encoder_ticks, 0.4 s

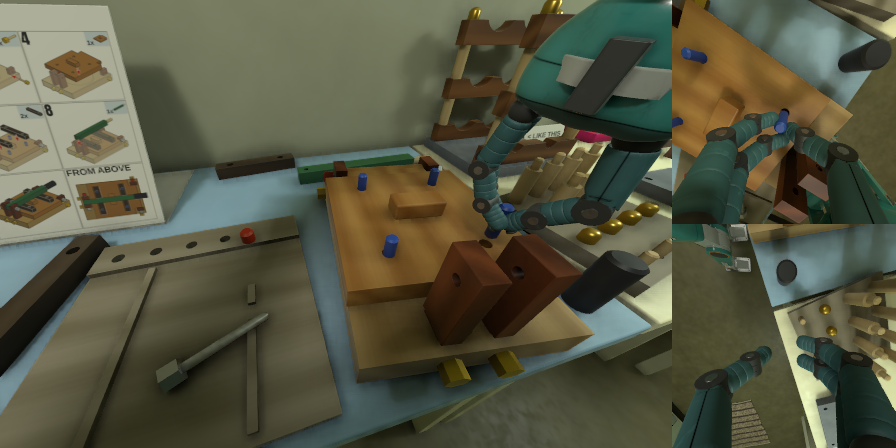R joints 91 106 -90 129 96 -71 40, 329 -379 160, 4 0 -100, 100 3 4, 27, tips 0 -22 146, 12 22 147, -12 22 146. L joints 100 6 -79 83 -98 86 -45, 362 -162 112, 11 1 -99, -78 -61 -10, 0, tips 0 8 144, 12 -13 147, -12 -1 143. Torso joints 479. Base. Head 0 40. Camera 193 0 243, 77 0 -64, 0 -100 0
3088,3251,1019,3517,3140,1241,2501,27,0,-22,146,12,22,147,-12,22,146,3185,2119,1153,2988,927,3023,1533,0,0,8,144,12,-13,147,-12,-1,143,479,0,0,2048,2047,2503

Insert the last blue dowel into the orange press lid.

3088,3250,1020,3518,3140,1241,2502,28,0,-23,146,12,21,147,-12,22,147,3179,2102,1143,2956,933,3025,1509,0,0,-8,136,12,7,137,-12,7,139,479,0,0,2048,2049,2503
